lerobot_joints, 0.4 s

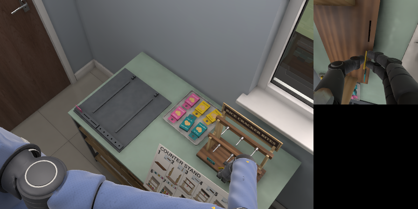R joints 77 73 -119 88 -34 5 -63, 650 -645 59, 21 20 -96, -96 21 -17, 1, tips 0 -12 176, 15 11 178, -15 10 178. Torso joints 906. Base. Camera 18 -694 1620, 43 31 -85, 52 -85 -4
{"j1.pos": 77.3, "j2.pos": 73.1, "j3.pos": -119.0, "j4.pos": 88.3, "j5.pos": -33.9, "j6.pos": 5.2, "j7.pos": -63.4, "grip.pos": 0, "thumb_x.pos": 0.0, "thumb_y.pos": -12.5, "thumb_z.pos": 176.2, "index_x.pos": 15.2, "index_y.pos": 11.0, "index_z.pos": 178.3, "middle_x.pos": -15.2, "middle_y.pos": 10.4, "middle_z.pos": 178.1, "t1.pos": 906.1, "forward.pos": 0.0, "left.pos": 0.0, "turn_left.pos": 0.0}

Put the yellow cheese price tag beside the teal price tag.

{"j1.pos": 78.8, "j2.pos": 73.8, "j3.pos": -119.7, "j4.pos": 89.3, "j5.pos": -34.6, "j6.pos": 5.0, "j7.pos": -63.3, "grip.pos": 0, "thumb_x.pos": 0.0, "thumb_y.pos": -8.4, "thumb_z.pos": 175.2, "index_x.pos": 15.2, "index_y.pos": 7.0, "index_z.pos": 177.3, "middle_x.pos": -15.2, "middle_y.pos": 8.7, "middle_z.pos": 177.4, "t1.pos": 905.2, "forward.pos": 0.0, "left.pos": 0.0, "turn_left.pos": 0.0}
